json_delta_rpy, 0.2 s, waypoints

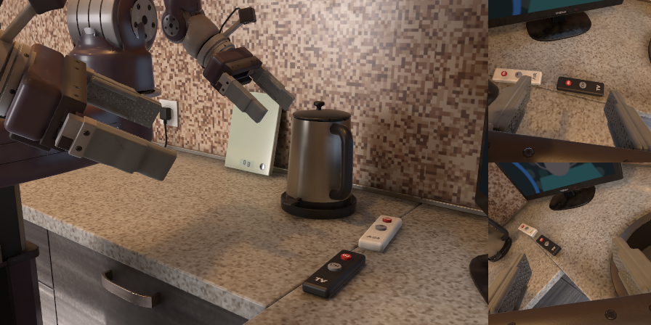R 334 18 1179, 41 80 -44, 79 -55 -27, 94. L 187 410 1146, 78 14 -61, 12 -99 -8, 85. Camera 712 -300 1282, -62 74 -26, 77 64 0

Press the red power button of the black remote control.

{"right": {"position": {"x": -0.5, "y": -0.3, "z": -0.1}}, "left": {"position": {"x": 11.7, "y": 2.5, "z": -13.9}, "rotation": {"roll": -0.3, "pitch": 4.3, "yaw": 0.5}, "grip": 0.48}}
